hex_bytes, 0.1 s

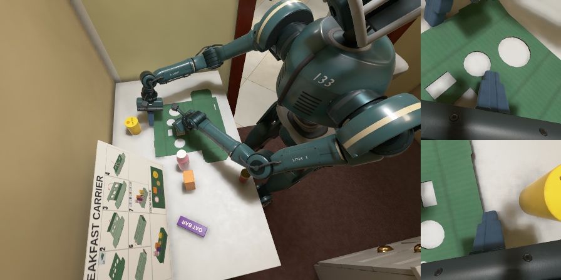R -273 768 541, -10 90 -43, -96 -19 -19, 0. L -149 773 558, -50 71 50, 69 -2 72, 0. Base. Camera 791, 1 86 50, 100 -1 0

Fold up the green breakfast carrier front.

81E7EA7BB89081482CFFF800800800800800800FF0800800800
